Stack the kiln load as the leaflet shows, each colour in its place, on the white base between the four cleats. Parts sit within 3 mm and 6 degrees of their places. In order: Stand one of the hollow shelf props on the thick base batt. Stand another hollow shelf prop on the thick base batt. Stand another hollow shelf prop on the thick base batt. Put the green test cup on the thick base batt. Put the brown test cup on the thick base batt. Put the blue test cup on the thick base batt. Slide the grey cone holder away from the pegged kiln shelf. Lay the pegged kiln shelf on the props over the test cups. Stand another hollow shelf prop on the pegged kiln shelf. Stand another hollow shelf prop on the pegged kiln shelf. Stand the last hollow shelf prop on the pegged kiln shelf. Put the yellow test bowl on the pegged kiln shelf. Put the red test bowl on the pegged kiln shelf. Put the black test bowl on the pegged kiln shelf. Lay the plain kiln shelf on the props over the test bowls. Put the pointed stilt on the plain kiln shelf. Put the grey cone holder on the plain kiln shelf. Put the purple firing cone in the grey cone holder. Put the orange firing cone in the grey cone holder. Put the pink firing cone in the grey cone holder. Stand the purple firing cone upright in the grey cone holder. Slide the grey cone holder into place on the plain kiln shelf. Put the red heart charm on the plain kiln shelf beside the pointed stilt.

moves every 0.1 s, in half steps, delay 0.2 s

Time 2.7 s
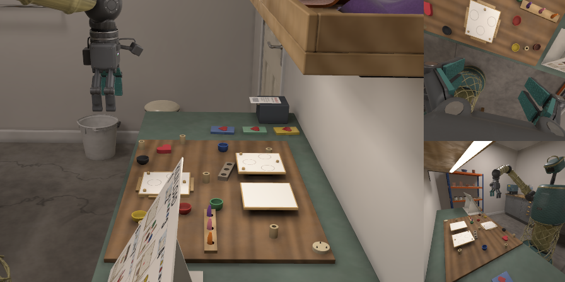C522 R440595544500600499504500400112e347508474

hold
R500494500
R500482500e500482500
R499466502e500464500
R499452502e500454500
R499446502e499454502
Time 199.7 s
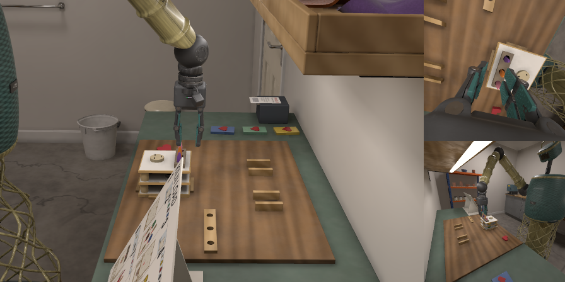C522 R489626569495600501400495498038e420485516

R519562502e540546513
R502558501
R498544500
R498530500
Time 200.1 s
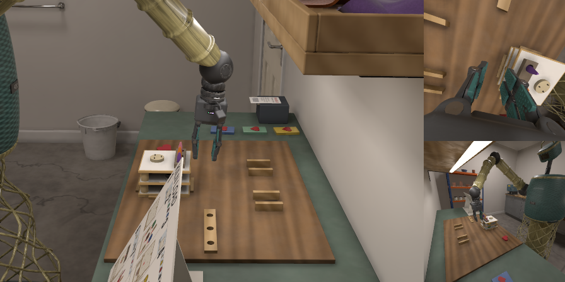C522 R498638569489599500401489497038e431498518

R498512500
R498504500
hold
hold
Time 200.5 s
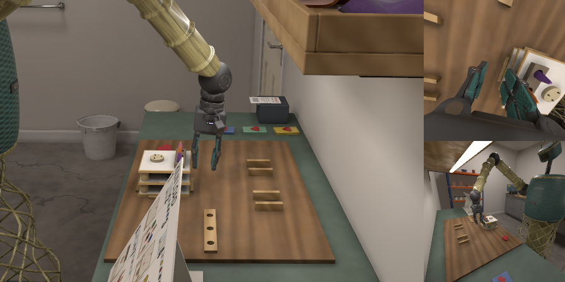C522 R497643569489599500401489497038e434501520

hold
R496500501
R492500502
R492500502
hold
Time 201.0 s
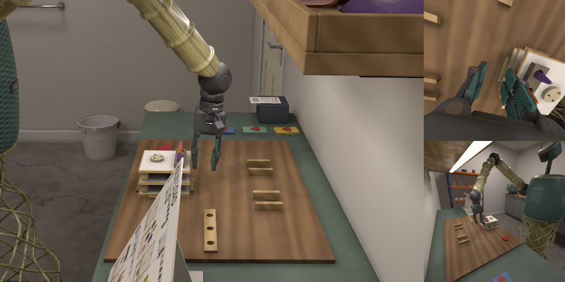C522 R497643569489599500401489497038e434500520

R496500499
hold
hold
hold
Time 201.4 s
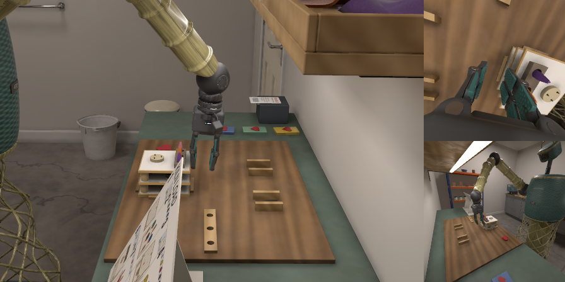C522 R496643569489599500401489497038e433500520

R498500500
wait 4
R499500502
R497500503
hold
R498498500
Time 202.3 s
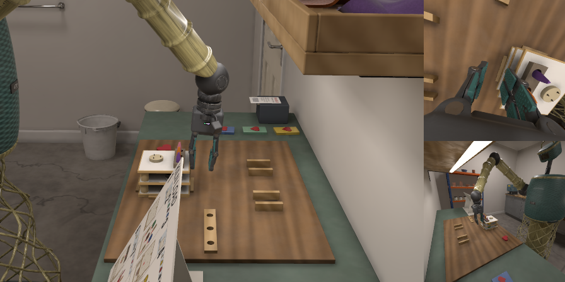C522 R496644569489599500401489497038e433500520

hold
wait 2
R506494501
R510486500
R508464500e489488486
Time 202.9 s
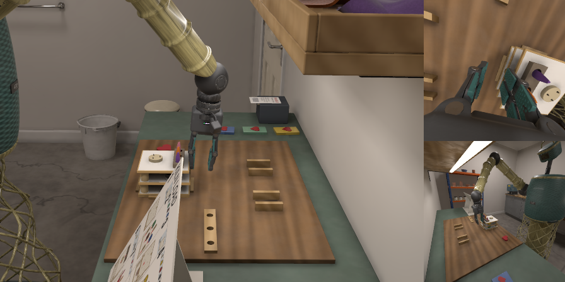C522 R496643569489599500401489497038e433500520

R500442500e475474481
R479424499501500498500e457454481
R454426498501500496507e443440483
R424448499500500492500e435434486
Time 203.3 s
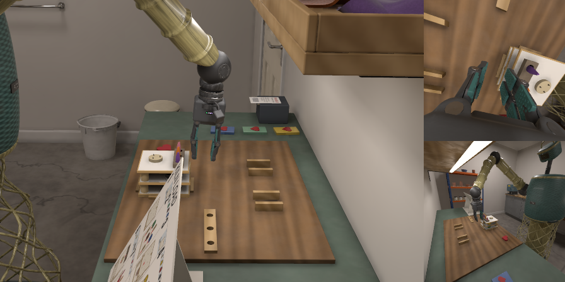C522 R496634569490599500401490497038e431497518

R400478501500500492510e436436497
R387494500500500492500e435438505
R393502498500500492500e442446514
R420526500499500494500e473470523
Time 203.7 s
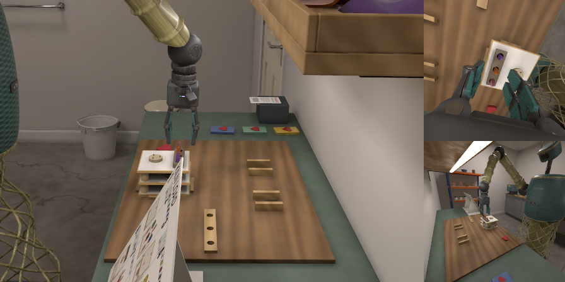C522 R476625569497600500400497497050e414480516

R452550499500500498500
R482554500500500500500
R496538499
R498518500
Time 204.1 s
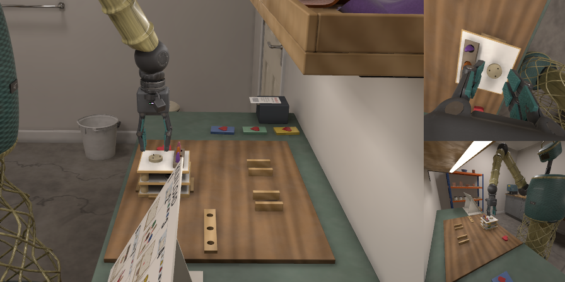C522 R464633568500600500400500497050e412477522

hold
R500502502
hold
hold
